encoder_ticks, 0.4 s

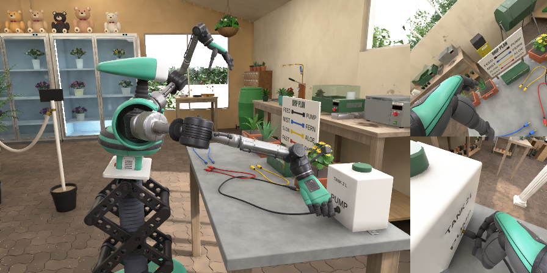R joints 102 54 -112 60 -112 61 -63, 650 -521 878, 38 16 -91, -1 -99 -17, 0, tips 18 37 106, 19 53 108, 6 45 62, -10 43 56, -22 42 51. L joints 134 41 -64 83 86 -115 41, 450 206 1362, 0 0 -100, -100 0 0, 96, tips 15 12 123, 21 -106 124, 4 -106 125, -13 -107 122, -28 -104 102. Torso joints 232. Base. Camera 149 -1308 1324, 14 97 -21, 99 -14 -2
3204,2661,768,2732,774,2744,1330,0,18,37,106,19,53,108,6,45,62,-10,43,56,-22,42,51,3573,2517,1322,2994,3026,739,2514,96,15,12,123,21,-106,124,4,-106,125,-13,-107,122,-28,-104,102,232,0,0,2048

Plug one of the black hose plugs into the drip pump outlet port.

3188,2619,777,2667,793,2736,1305,0,21,60,91,24,32,91,6,45,62,-10,43,55,-22,41,51,3570,2515,1319,2988,3023,742,2510,96,15,12,123,21,-106,124,4,-106,125,-13,-107,122,-28,-104,102,232,0,0,2048
